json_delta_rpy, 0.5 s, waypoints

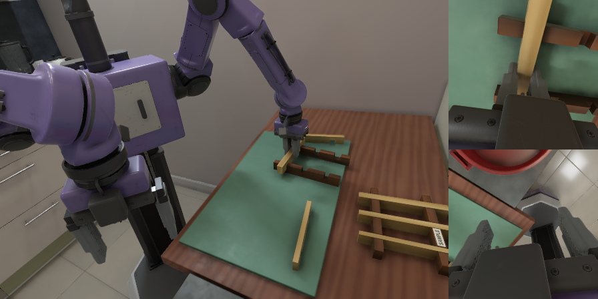R 536 -54 237, 0 1 -100, -21 -98 0, 94. L 295 459 48, -2 5 -100, 91 41 0, 18. Base. Camera 835 -24 520, -78 35 -52, 48 87 -14

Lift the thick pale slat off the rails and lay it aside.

{"right": {"position": {"x": -0.8, "y": -0.2, "z": -0.2}}, "left": {"position": {"x": -0.6, "y": 0.4, "z": 32.8}, "rotation": {"roll": -3.0, "pitch": -1.1, "yaw": 0.0}, "grip": 0.00}, "base": {"forward": -0.4, "left": 0.0, "turn_left": 0.0}}
